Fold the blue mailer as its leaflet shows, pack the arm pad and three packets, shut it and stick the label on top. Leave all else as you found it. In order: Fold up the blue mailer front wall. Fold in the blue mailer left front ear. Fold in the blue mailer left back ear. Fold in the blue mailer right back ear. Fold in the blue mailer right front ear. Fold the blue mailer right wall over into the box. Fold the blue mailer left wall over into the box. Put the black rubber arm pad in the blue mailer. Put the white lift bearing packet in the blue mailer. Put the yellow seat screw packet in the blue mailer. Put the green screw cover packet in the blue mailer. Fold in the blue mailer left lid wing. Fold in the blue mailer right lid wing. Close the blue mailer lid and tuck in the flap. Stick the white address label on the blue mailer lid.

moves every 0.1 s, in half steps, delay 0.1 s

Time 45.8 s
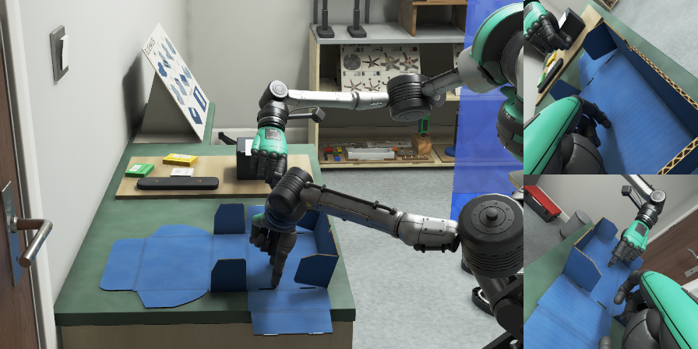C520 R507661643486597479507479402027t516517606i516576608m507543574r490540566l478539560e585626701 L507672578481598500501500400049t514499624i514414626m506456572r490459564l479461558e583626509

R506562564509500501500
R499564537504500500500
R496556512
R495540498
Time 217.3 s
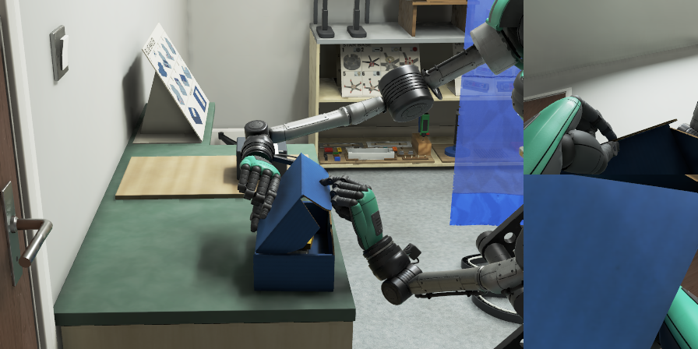C520 R499652589476572435532443425046t525508625i515594625m506544574r490540566l478539559e576612659 L531640595417481552480598504000t515452621i516439624m507455563r490457556l478458550e609633511

Rt506492499 Lt505473484i505529486
R504510500501502502500t504492499 L494506502t502487494i502514495
R507510502501504508500t502492499 L497504503t500501500i500499500
R508508503502506510500t500492499 L499504503
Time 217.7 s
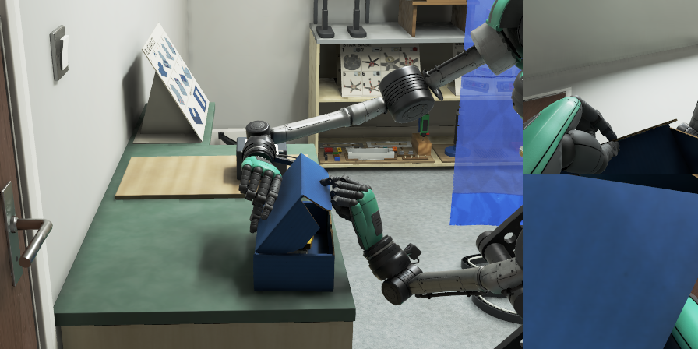C520 R500653588473572436534444424051t523503625i515594625m506544574r490540566l478539559e578614661 L531640595417482552480598503000t515453622i516438624m507455563r490457556l478458550e609633511

R509506505502508510500t499492499 Lt500501500i500498500
R508504503499506509500t500494499 L500504500498500494500t500502500i500499500
Rt500496499 L504506499497500488500t500504500i500498500
R503504501500500500500t500498499 L509510494496502480500t500518502i500491501m500501505r500502503l500502504
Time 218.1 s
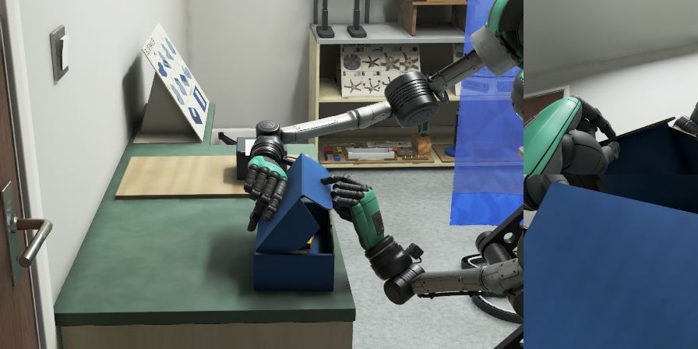C520 R500653589467570437535447423057t519497625i515594625m506544574r490540566l478539559e581617665 L531641595416484553483599503000t515454622i516434625m507455563r490457556l478458550e609633510

R503504501502498499500t499499499 L512514493494502474500t500520502i499489500m500502507r500501503l500501503
R503504501503496503500 L515520494494500464500t500517502i499490500m499501509r500502506l501502506
R503504501506494504500t499500500 L514526497496498450500t500509501i499494500r500501504l501501502
R503502501505494502500 L510524498496494446500t500504501m500499504r500501504l501502503
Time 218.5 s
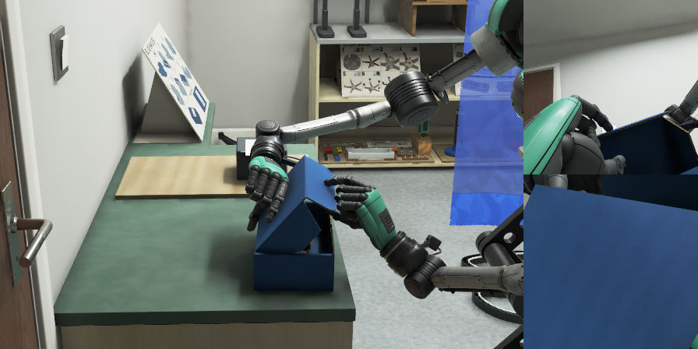C520 R501654589467571438537449422057t517496624i515594625m506544574r490540566l478539559e581617665 L534645594416506553507600499021t515474624i515419625m506457571r490459561l478460555e614632503

R502502499505496502500t499501500 L503520501496492446500t500502500i499502500r500500503l501501503
R502502499505496502500t500502500 L496518501496490450500t500501500i499505500
R502504499505494502500t501502501 L493518503494488457500i499507500m500500501r500500502
R502504499505494502500t501502501 L490520502492492464500i499508500l500500501
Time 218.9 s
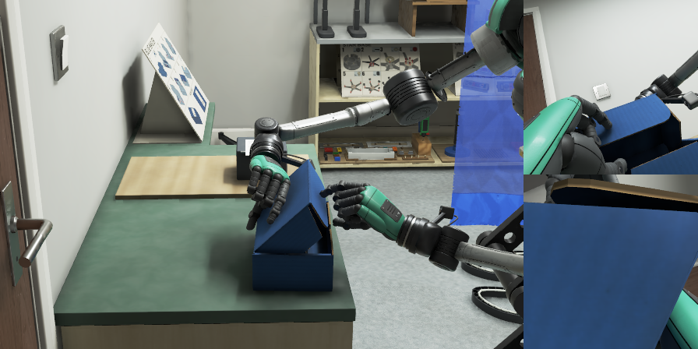C520 R502654589468573439541453422057t515497624i514594625m506544574r490540566l478539559e580616665 L535650594421539548543590498025t515476624i515417625m507456573r490459564l479462558e623632498

R502504499506494504500t501502501i501500501 L492520501494496468500i499508500r500501501l500499501
R502504499508492503500t501503501 L496520500498498473500
R503504497510492503500i502499501 L502518499500500478500i500502500
R503504497510494505500t501504501i502497501 L504516499499500481500
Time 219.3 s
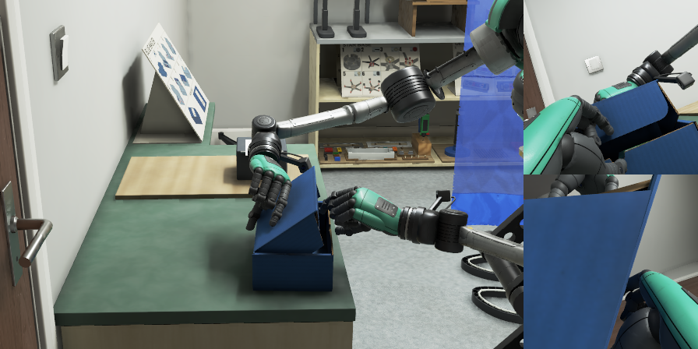C520 R502654589469575442547459422055t515499625i514595626m506544574r490540566l478539559e578614664 L536655594432558545563577497020t515477624i515427625m507456574r490460566l479461559e626633499

R503504497509494505500t501512501i502487501m500500498r500500498l501500499 L502514499498498484500i500498500
R502506499506496504500t500523500i502476500m500500497r500500497l501500497 L499510498498498490500
Rt501531497i503467498m500500497 L497504499i499496500
Rt502522497i503476498m500500497r500500497 Li499495501
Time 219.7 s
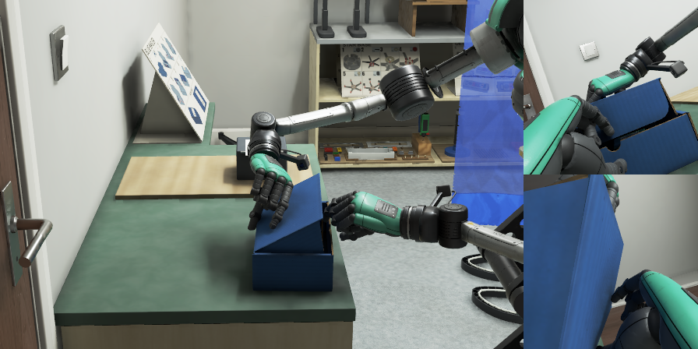C520 R502654588469576444550463422030t513516625i513579626m506544571r490540563l479539557e578613664 L537658594437563544569572496020t515477624i515428625m507456574r490460566l479461559e626632498

Rt503506499i503493499m500500497r500500497l501500498 Li499494501
Rt503491501i501507501m500500497l501500498 Li499493501
Rt503485502i501512501m500500497r500500497l500500498
R504508500t503485501i501513501l500500498 Li500493500
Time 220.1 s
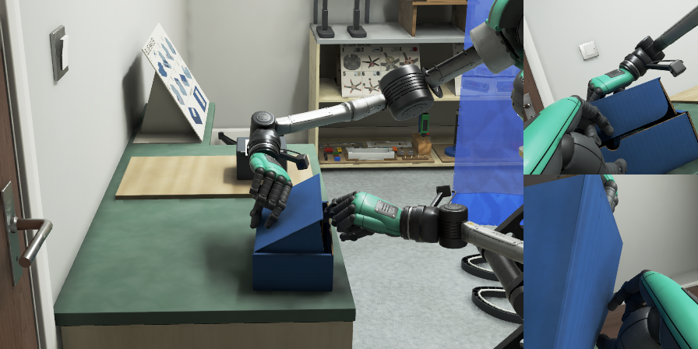C520 R502654589468576444550463422022t512521624i514573626m506544568r490540561l480539555e578613664 L537658594437564544570572496020t515477624i515426625m507456574r490460566l479461559e626632498

R504506499502498499500t502489500i501512500m500500499r500500499l500500499
R501504497502496499500t501490500i502512500m500500503r500500502l500500502 L494498500i500493500
Rt500488499i502514499m500500506r499501505l500500503 L494498502500498500500i500493501
Rt500490499i502513499m500500506
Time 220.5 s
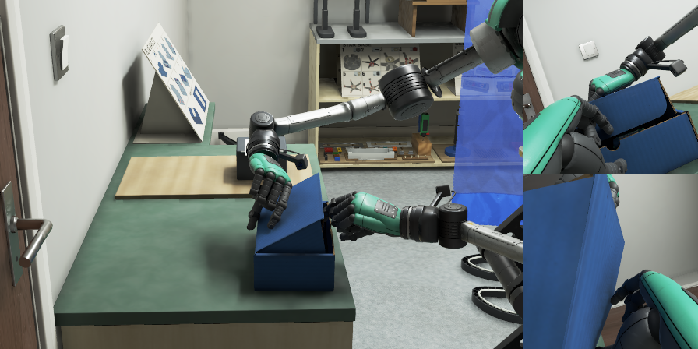C520 R502655589469577444551463422047t515503625i513588626m506543569r490540561l479539555e577612663 L537658594437564544570572497022t515477624i515424625m506456574r490460566l479461559e626633498

R503504497503498501500i502511499m500500505r500500504l500500502 Li500494501
Rt500497500i502507500r500500502l500500502
R502504499503498501500i503506499r500500502
R502504499504498500500i504504499r500500501l500500502
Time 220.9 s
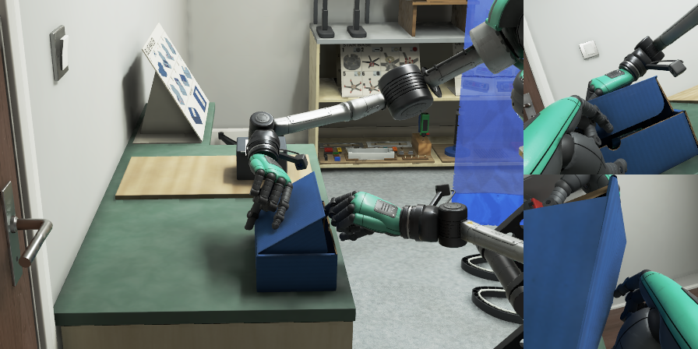C520 R502655589469577444552464422059t515497624i513598625m506543574r490541565l478539558e577612663 L537658594437564544570571497023t515477624i515422626m506456574r490460566l479461559e626633499

Li499497500
R504504499503498503500i503500501
Ri504499501
R504504499503498501500 Li500498500
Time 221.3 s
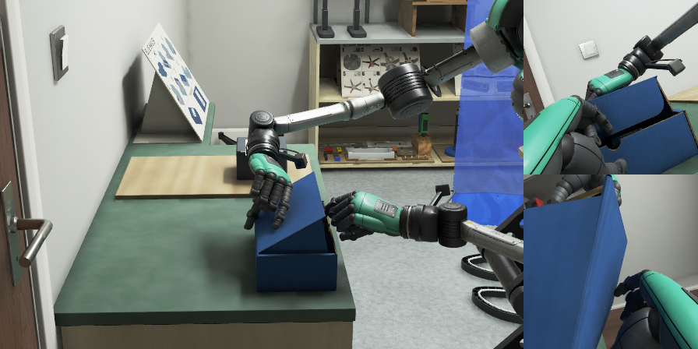C520 R502655589469578445552466422059t515497625i513599625m506543574r490540566l478539559e577612663 L537658594437564544570571497023t515477624i515422626m506456574r490460566l479461559e626633499

L495498498501498502500
Ri505499501
R502506499503498501500i505498501
hold
Ri505498501 Li499497500
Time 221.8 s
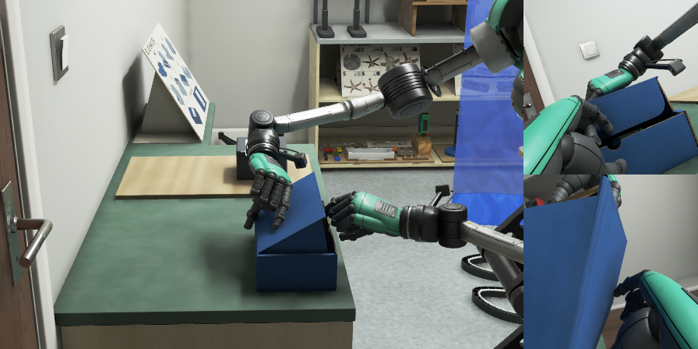C520 R502655589469578445553466422059t515497625i513598625m506543574r490540566l478539559e577612663 L536658594436563544570572497022t515477624i515423625m506456574r490460566l479461559e626633499

Ri506498501
Ri506497501 Li499497500
hold
Ri506497501
hold
Ri506497501
Ri506496501 L496498500
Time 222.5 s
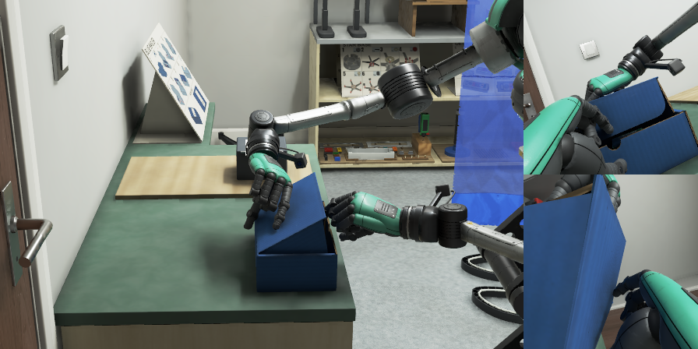C520 R502655588469578445552466422059t515497625i515598625m506543574r490540566l478539559e577612663 L536658594436564544570572497022t515477624i515424625m506456574r490460566l479461559e626633499

hold
hold
hold
Ri505496502 Li499495500
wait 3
Ri505496501
Li500495501
hold
Ri505495501
Rt500499500i505497501
R504508499505492502500 Li499494500
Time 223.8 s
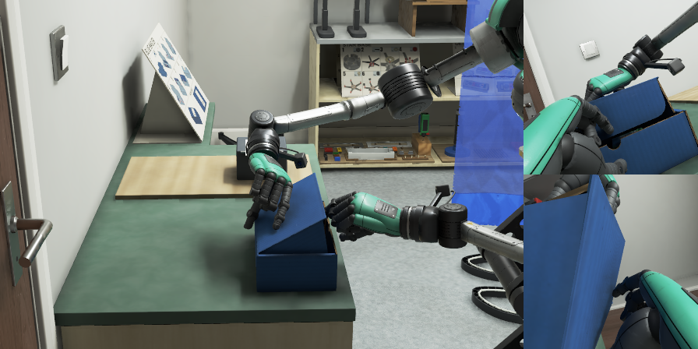C520 R502655588469578445552466422058t515497625i515597625m506543574r490540566l478539559e577612663 L537658594436564544570572497022t515477624i515424626m506456574r490460566l479461559e626633499

R506510493510482505500
R505512491513482506500i505498501
R506514493514488508500i506499501
R507516495514492508500i506501501 L496498500498496501500i500493500
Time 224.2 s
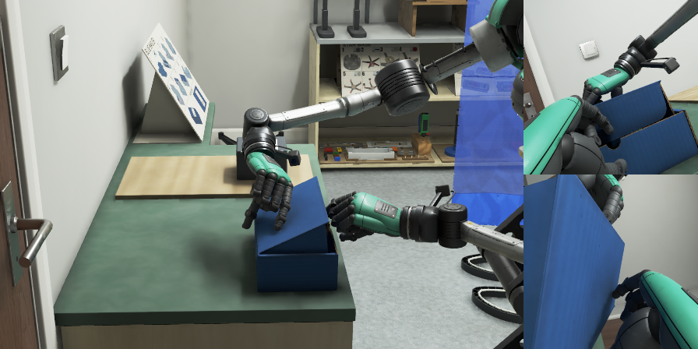C520 R502655588471579446560471425058t515496625i514595626m506543574r490540566l478539559e575609659 L537658594437564544570572497021t515477624i515425625m506456574r490460566l479461559e626633499

R507518497514494508500i507502501 L496498501498494501500i500492500
R507518497513496506500 L499498503501492502500
R507518495510496505500i508503500 L499500503501490502500i499490500
Ri508501500 L498500501501492502500i499490500
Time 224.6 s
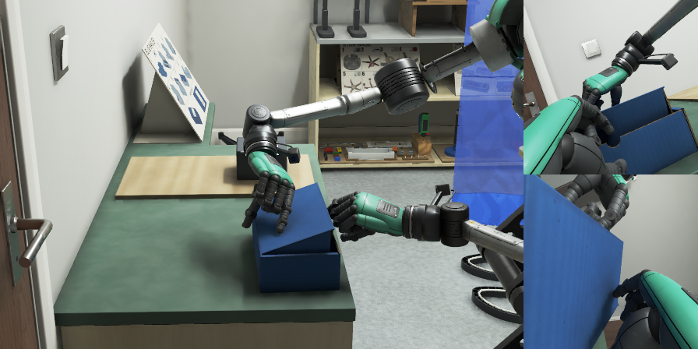C520 R503655587469581450563478426061t515496625i513599625m506543574r490540566l478539559e574609660 L537659595434564540570572500021t515477624i516425625m506456574r490460566l479461559e627635501

L496498500
R503514501i509498501 Li499491500
L493496498
Ri509497501 Li499490500
Ri509496501 Li499490501
hold
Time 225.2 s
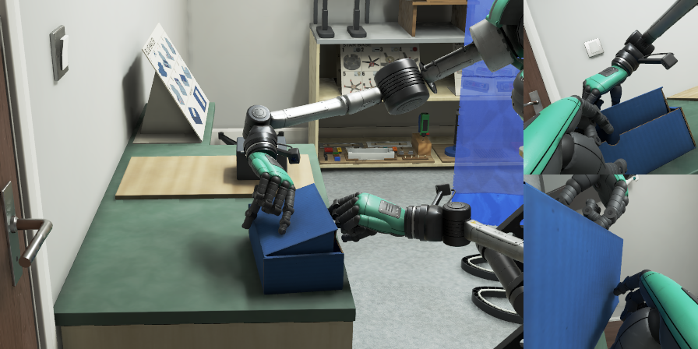C520 R503655587469581450563478426061t515496625i514601624m506543574r490540566l478539559e574609660 L538659595434564540570572501022t515477624i515424625m506456574r490460566l479461559e628635502

Ri509495502
hold
R503516501510498503500t500499500i509495503 L498494501500494500500t500503500i499487499
R504518499513502506500 L511490502498482501500
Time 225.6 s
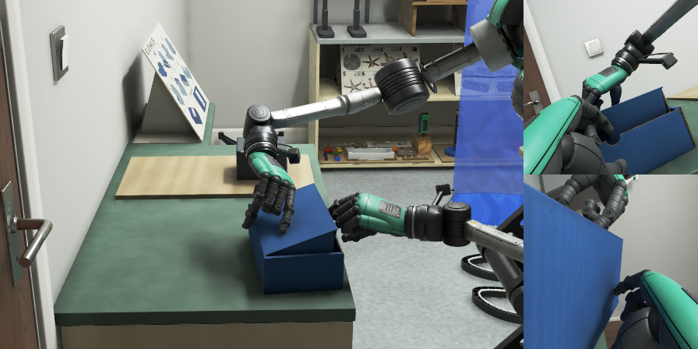C520 R503655587469581451563479425061t515496625i515601625m506543574r490540566l478539559e574608660 L538659595434564539570571502023t515477624i515423626m506456574r490460566l479461559e628635502

R503522497516506509500e506502521 L520480503500478500500i499487499
R502524495519508510500 L518468502502488493500
R502522493519508510500i507494502 L501462497501496487500
R500516494514508509500t501500500i505494502 L483466496502498484500i500507500
